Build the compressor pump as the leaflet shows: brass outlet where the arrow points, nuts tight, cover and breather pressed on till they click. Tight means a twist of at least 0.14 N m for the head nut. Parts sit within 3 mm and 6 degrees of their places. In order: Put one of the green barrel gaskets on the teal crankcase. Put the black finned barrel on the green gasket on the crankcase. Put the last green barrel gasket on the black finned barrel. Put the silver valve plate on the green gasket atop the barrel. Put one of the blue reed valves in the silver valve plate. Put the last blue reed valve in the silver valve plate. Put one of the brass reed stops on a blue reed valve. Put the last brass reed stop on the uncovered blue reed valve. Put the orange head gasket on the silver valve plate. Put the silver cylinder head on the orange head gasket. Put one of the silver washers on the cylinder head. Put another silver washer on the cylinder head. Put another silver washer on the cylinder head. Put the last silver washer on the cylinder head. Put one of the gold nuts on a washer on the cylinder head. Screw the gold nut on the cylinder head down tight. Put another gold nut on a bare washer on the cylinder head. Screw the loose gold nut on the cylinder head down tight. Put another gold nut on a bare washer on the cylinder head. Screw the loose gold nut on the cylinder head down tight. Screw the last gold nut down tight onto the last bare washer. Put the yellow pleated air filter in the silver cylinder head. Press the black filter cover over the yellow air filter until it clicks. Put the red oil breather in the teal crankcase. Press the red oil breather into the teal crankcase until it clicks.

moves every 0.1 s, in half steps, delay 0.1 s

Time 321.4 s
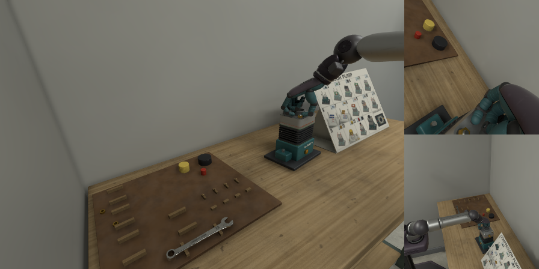C523 R577561410500600500415500552008t515530607i518562608m507544574r490540566l479540559e652506325

R498498464t504502499
R519498465e526496470
R531498485
R528498506
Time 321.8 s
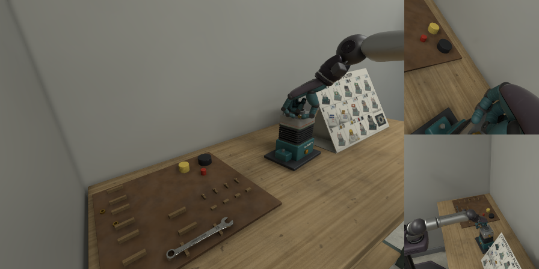C523 R576562405500600500415500552007t518531606i518563608m507544574r490540566l479540559e653505322

R521498520t499500500
R520500526t499499500
R503500530i500497499
R478500529i500496499
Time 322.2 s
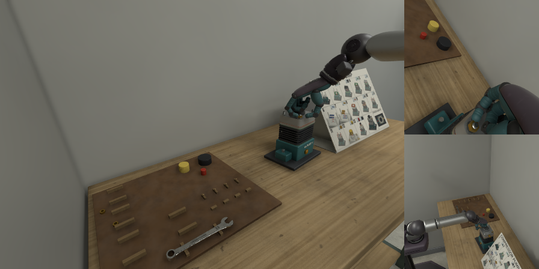C523 R580561408500600500414500552009t518531606i518566608m507544574r490540566l479540559e654507323

R466498512i500496499
R471498490i500499500
R487498480i500501500
Rt502501500
